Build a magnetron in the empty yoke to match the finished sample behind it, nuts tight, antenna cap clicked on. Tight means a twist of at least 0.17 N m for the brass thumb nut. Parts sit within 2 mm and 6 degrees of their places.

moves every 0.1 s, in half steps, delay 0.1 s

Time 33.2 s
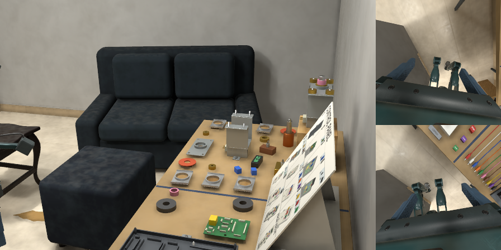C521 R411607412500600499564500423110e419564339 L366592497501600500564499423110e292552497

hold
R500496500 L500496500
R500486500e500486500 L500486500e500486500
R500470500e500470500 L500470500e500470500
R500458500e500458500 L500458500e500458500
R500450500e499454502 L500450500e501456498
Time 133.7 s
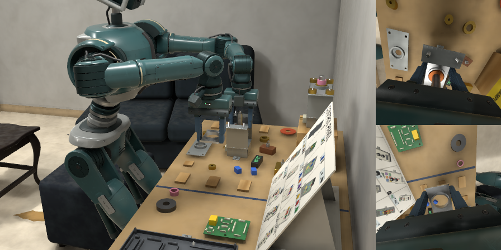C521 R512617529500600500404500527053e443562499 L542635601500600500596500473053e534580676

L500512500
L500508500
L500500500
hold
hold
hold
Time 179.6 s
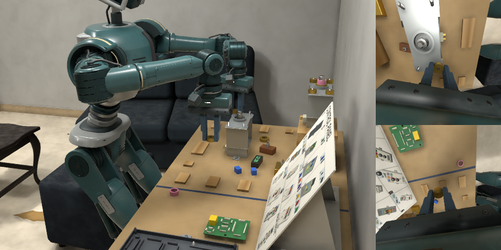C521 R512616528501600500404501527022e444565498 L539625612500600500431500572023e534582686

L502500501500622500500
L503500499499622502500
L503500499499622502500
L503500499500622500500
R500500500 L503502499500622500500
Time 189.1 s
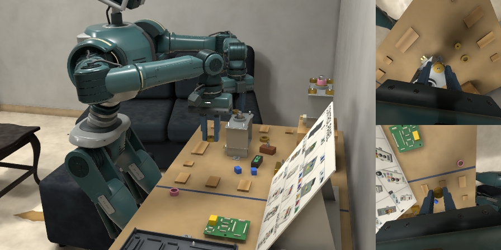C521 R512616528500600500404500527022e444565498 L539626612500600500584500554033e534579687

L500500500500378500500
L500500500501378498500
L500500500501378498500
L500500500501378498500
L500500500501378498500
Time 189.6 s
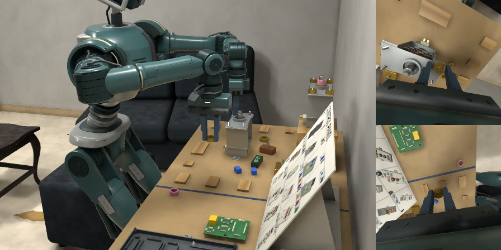C521 R512616528501600500404501527022e444565498 L539626612500600500499500600033e534580686

L500500500501378498500
L500500500500378500500
L500500500498380499500
L500500500501394498467
L500500500500474500500
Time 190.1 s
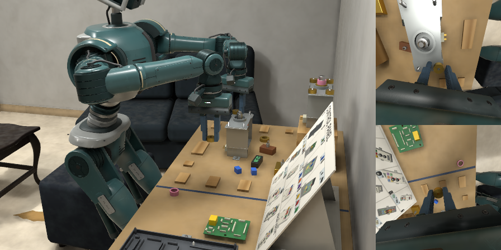C521 R512616528500600500404500527022e444565498 L539626612500600500407500536028e534582686

L500500500500560500500
L502500501499604502500
L502500501499614502500
L502500501500614500500
L503500499500614500500
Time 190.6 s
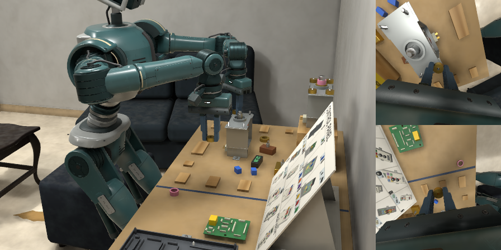C521 R512616528501600500404501527022e444565498 L539626612500600500462500593023e534581687

L503500499500612500500
L503500499500614500500
L503502499500614500500
L503502499500612500500
L503502499499612502500
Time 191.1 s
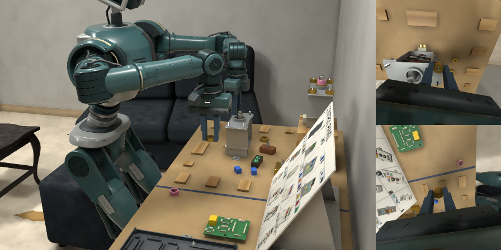C521 R512616528501600500404501527022e444565498 L539626612500600500560500580023e534580687

L501502498499614502500
L501502498499614502500
L501502498499612502500
L501502498499612502500
L501502498499612502500
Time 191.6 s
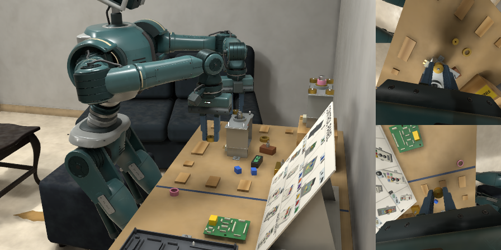C521 R512616528501600500404501527022e444565498 L539626612501600500599499489023e534579687

L501502498499614502500
L501502498499614502500
L501502498501614503500
L499502497501614503500
L499502497501612503500
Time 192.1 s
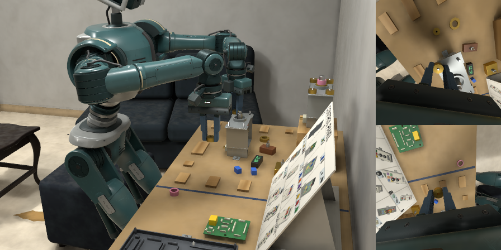C521 R512616528501600500404501527022e444565498 L539626612501600500540500408023e534578687

L499502497501614503500
L499502497501614503500
L500502500501614503500
L500502500499614502500
L500502500499606502500
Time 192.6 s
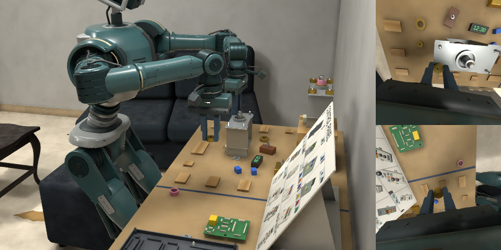C521 R512616528501600500404501527022e444565498 L539626612500600500441500419023e534578687

L500502500500568500500
L500502500500526500500
hold
hold
L500502500500452500510
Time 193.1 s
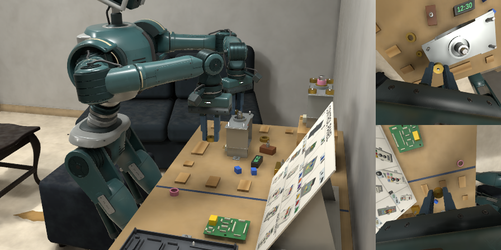C521 R512616528501600500404501527022e444565498 L539626612500600500420500440023e534578687

L500502500500404500500
L500500500500382500500
L500498500501382498500
L500500500501382498500
L499500497501384498500
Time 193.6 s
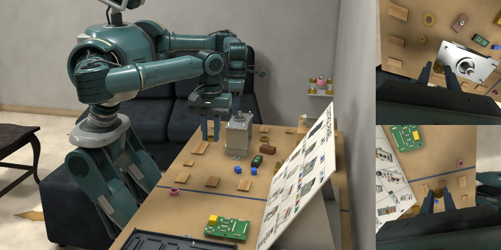C521 R512616528500600500404500527022e444565498 L539626612500600500505500400033e534579687

L500500500498382499500
L500500500498382499500
L500500500501384498500
L500500500501384498500
L500500500500382500500
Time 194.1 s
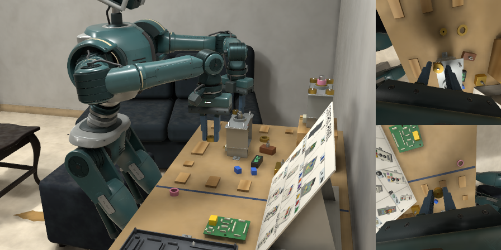C521 R512616528500600500404500527022e444565498 L539626612500600500590500457033e534580687

L500500500500390500500
L500500500500430500500
hold
L500500500500496500500
hold
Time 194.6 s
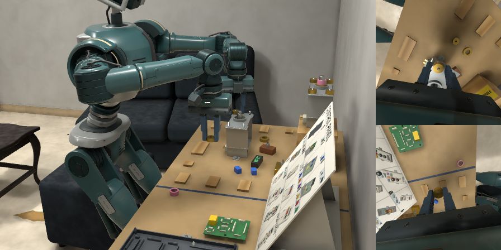C521 R512616528500600500404500527022e444565498 L539626612500600500600500509033e534580687

L500500500500508500467
L500500500500548500500
L500500500500592500500
L500500500500612500500
L502500501500616500500
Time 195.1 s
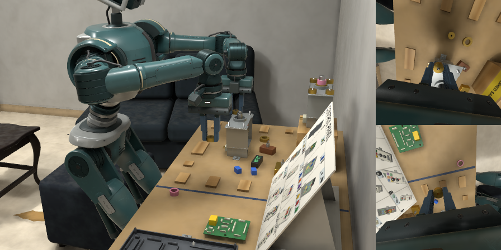C521 R512616528501600500404501527022e444565498 L539626612500600500589500455023e534580687

L502500501499616502500
L502500501499616502500
L502500501500618500500
L503498499500618500500
L503498499500618500500
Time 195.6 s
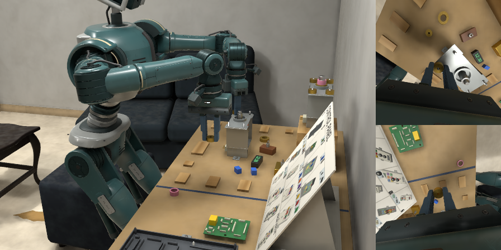C521 R512616528501600500404501527022e444565498 L539626612500600500514500401023e534579687

L498500499500472500500
hold
hold
hold
hold
